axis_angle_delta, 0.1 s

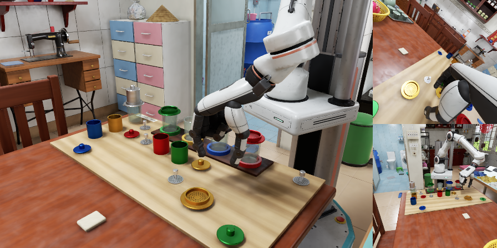R 566 309 855, -1 -1 -100, 54 -84 0, 41, tips 21 24 177, 21 109 178, 9 62 105, -14 57 93, -31 55 85. Camera 902 832 1189, -41 -83 -38, -90 44 -1

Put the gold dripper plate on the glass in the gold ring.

position: 3.7 1.5 -1.6; rotation: 0.51 -0.84 0.20 1.0; gripper: 4.1; thumb: 0.0 0.0 0.0; index: 0.0 0.0 0.0; middle: 0.0 0.0 -0.1; ring: 0.0 0.0 0.0; little: 0.0 0.0 0.0
